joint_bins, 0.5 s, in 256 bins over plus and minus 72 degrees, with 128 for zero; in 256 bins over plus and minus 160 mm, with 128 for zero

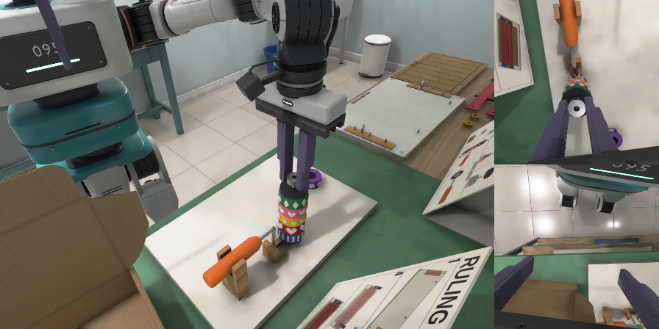R joints 141 22 -93 99 -40 98 -100, 301 -49 380, 0 0 -100, 0 100 0, 128. L joints 106 33 -101 60 102 -95 128, 589 279 195, 1 0 -100, -98 -21 -1, 24. Torso joints 345. Base. Camera 889 10 549, -67 39 -63, 54 84 -5

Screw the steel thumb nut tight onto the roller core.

128 128 128 128 128 128 128 255 126 128 130 128 126 128 109 31 128 128 128 128
